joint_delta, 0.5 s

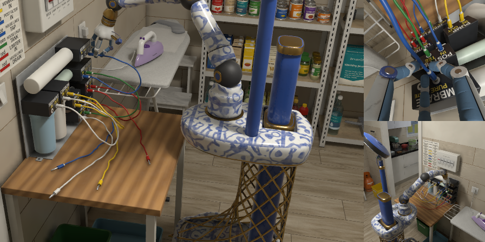R joints 44 38 46 77 151 -56 152, 648 -146 311, 34 -1 -94, 81 52 28, 21, tips 0 -18 147, 15 9 147, -17 11 147. Torso joints 583. Base. Camera -39 1747 1075, 14 -87 -48, -98 -18 4

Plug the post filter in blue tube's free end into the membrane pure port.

R631406543738518819504479t500521489i477486485m524485485 B500500500
